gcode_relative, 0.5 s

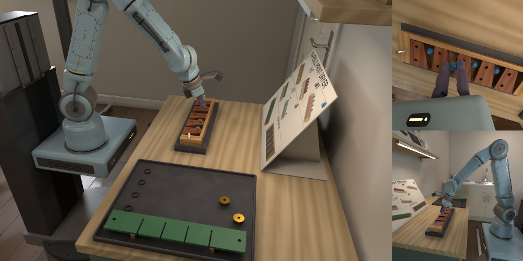R 498 88 84, 36 19 -91, 46 -89 -1, 15. Base. Camera 655 -872 575, -16 84 -53, 98 20 2

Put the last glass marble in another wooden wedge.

G91 G1 X2.4 Y6.7 Z-12.8 A-0.1 B0.2 C0.3 S13.1
